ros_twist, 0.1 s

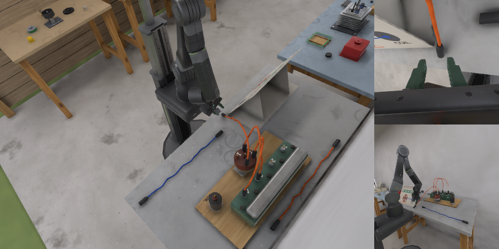R 293 0 955, 9 49 -87, -2 -87 -49, 35. Base. Camera 873 -585 1976, -50 32 -80, 68 72 -14

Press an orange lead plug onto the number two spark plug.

twist: {linear: {x: -0.004, y: 0.017, z: -0.032}, angular: {x: 0.00, y: 0.11, z: -0.06}}
gripper: {position: 0.035}
cmd_vel: {linear: {x: 0.000, y: 0.000}, angular: {z: 0.00}}
